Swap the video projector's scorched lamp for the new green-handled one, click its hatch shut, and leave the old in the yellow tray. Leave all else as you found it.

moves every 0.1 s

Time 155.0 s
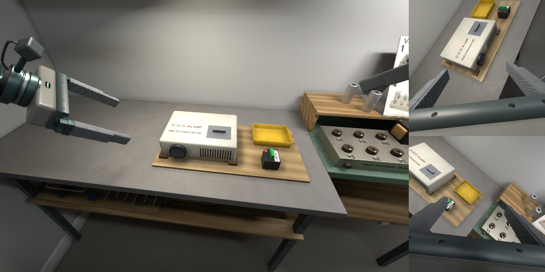C540 R593537343482568571590482540128e662537250 L446568348557568546544522413128e351577285

R500499499500500500472 L500499499500500500460
R499501499500499501500 L501500500500501500460
R499505501500498503500 L504501503500502500460
R498512504499494506500 L510503508499504500460
R497521507499491510500 L517505514498507501461
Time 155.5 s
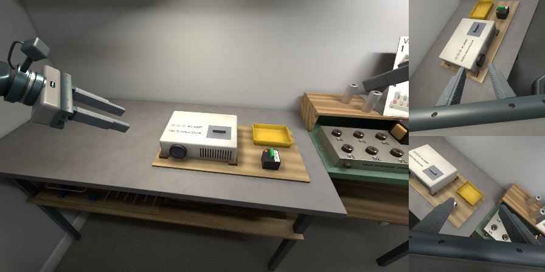C539 R593539344477567570589485543100e662541253 L448569350559568544541521411040e353578286

R493530512499487512500 L525508520497510501500
R489537515499483514500 L532511526497513502500
R482540519499481513500 L537513529496515502500
R475542521499479511500 L539513530496515502500
R466542524499478508500 L540513529496515502500
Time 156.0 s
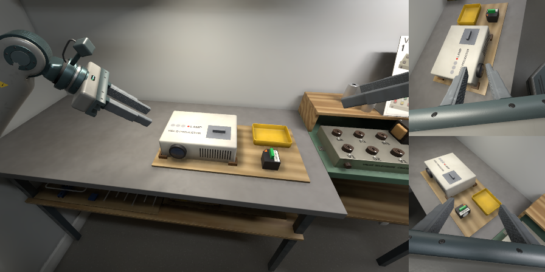C540 R587555351449562560577501564100e658574267 L461574360564572528523517404040e365579300

R459542527500477505500 L540513529496514503500
R453540529500477502500e484520532 L541514529496514503500
R450539530500477499500e477520545 L541514529496513504500
R446536530500478496500e467522559 L541514528496512504500
R444534530499479493500e459522567 L542514527496511505500
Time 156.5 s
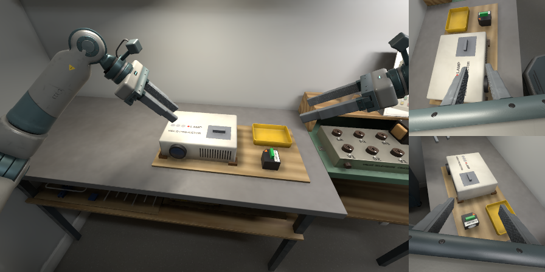C540 R568571363433562540553503585100e651585281 L478580372564576511503511401040e384578315

R442530529499480491500e452518571 L542514526496510505500
R441528529499481489500 L542513526496509505500
R441526528498482488500 L542514525496508506500
R441525528498483487500 L543514524496507506500
R441525527497484487500 L543517520496506506500
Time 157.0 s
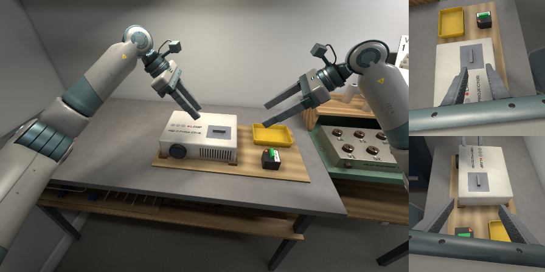C540 R545583376435573519528500596100e630589309 L496586383558581497490504401040e406571326

R441526526498486487500 L543520515496504505500
R443528522498488489500 L539524509498503504500
R447531517499492492500 L534524504
R457529511499495495500 L526521499
R468524506 L518515497
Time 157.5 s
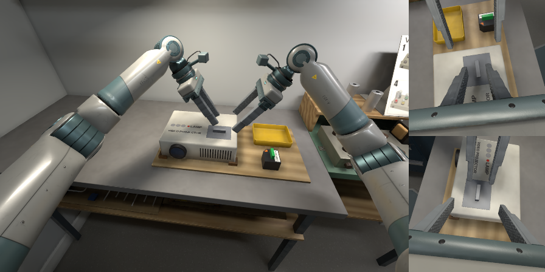C540 R524595384443582508514500599100e610589325 L510595386554584492486500401040e423569329

R481515503 L510509497
L505504498500500500500
hold
R498500499
hold
hold
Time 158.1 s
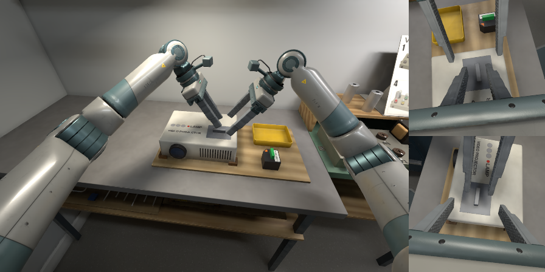C540 R521598385443582508514500599100e606590327 L512597386554584492486500401040e425571330

hold
hold
R499498498 L498498498
R499497497 L498498497
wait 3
R499499499
hold
R498500499
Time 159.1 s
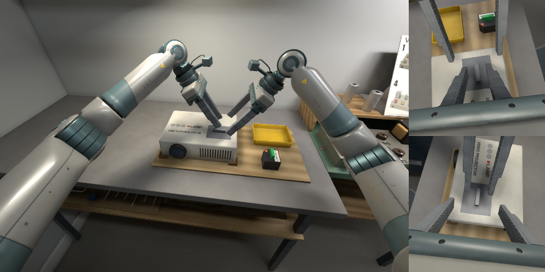C540 R521598384443582508514500599100e606590327 L512597385554584492486500401040e424571329

R497503499 L500501499
R496507499 L501504499
R495514500500500499500 L504510499
R494519501 L505515498
R495520501 L505518498
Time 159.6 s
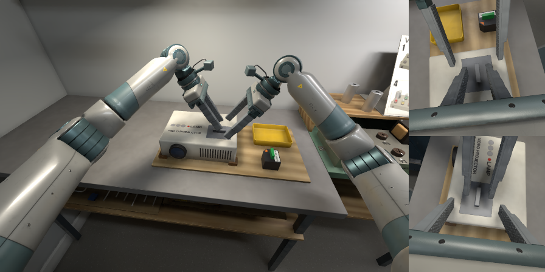C540 R519603385443582508514500599100e606592326 L513601385554584492486500401040e425572329

R496518500 L503517499
R497515499 L501514499
R498512498 L500511499
R499509498
hold
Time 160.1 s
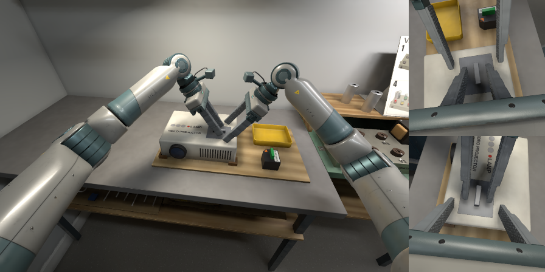C540 R519607385443582508514500599100e606595326 L514606386554584492486500401040e425576329

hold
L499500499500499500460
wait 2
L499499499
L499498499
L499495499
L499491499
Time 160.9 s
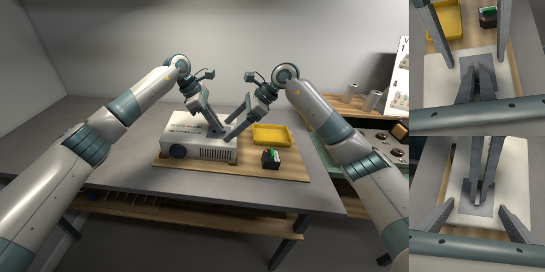C540 R519606385442581508514500599100e606595326 L514606386554584493486500401010e425576329

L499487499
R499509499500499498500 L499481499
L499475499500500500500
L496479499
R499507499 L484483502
